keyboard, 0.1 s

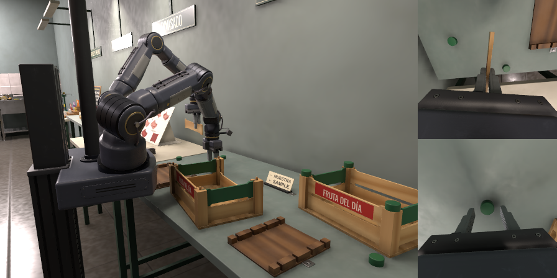R 9 395 1350, 0 100 0, 45 0 -90, 52. L -70 244 1555, 0 100 -1, -92 0 -38, 5. Base. Camera 433, -1 20 98, 100 3 0

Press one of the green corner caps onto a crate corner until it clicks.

R> f5 L> x5
